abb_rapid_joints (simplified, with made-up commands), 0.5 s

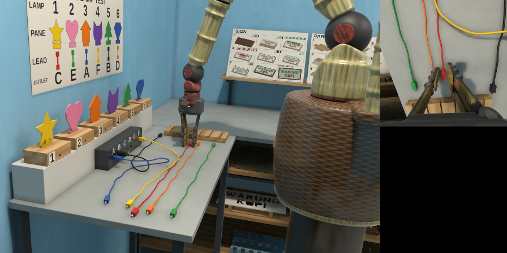R joints 19 33 43 84 0 19 74, 532 -171 20, 0 0 -100, 100 -4 0, 22. Torso joints 342. Base. Camera 206 1171 471, 23 -94 -27, -97 -25 6
MoveAbsJ [18.8,32.8,43.3,84.3,-0.1,19.4,73.7], v10, fine, tool0;
g_MoveTo 21.8;
Set_torso [342.3];
Set_base [0.0,0.0,0.0];

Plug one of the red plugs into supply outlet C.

MoveAbsJ [18.8,33.0,43.4,84.1,-0.1,19.3,73.7], v10, fine, tool0;
g_MoveTo 0.0;
